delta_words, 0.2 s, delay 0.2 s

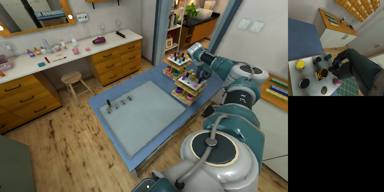R 407 489 592, 3 100 -3, 99 -4 -13, 10, tips 15 34 124, 23 57 124, 6 63 125, -10 43 56, -22 42 51. Base. Head -39 48. Camera 712, 1 76 65, 100 -1 0

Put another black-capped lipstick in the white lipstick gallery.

R down 12 near 1 tipnear 1 close 10t500511496i499498499m500491496r500500500l501499500 B500500500
